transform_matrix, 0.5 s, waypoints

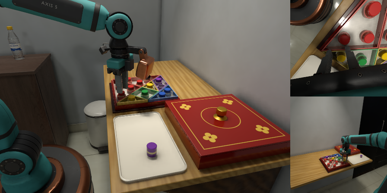R 474 62 72, 0 0 -100, 47 88 0, 33. Camera 499 -579 366, 8 88 -46, 100 -10 0
matrix: -0.880 0.474 -0.001 0.474 0.474 0.880 0.004 0.062 0.003 0.003 -1.000 0.072; gripper: 0.033

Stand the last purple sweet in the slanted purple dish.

matrix: -0.880 0.475 -0.001 0.530 0.475 0.880 0.002 -0.145 0.001 0.001 -1.000 0.076
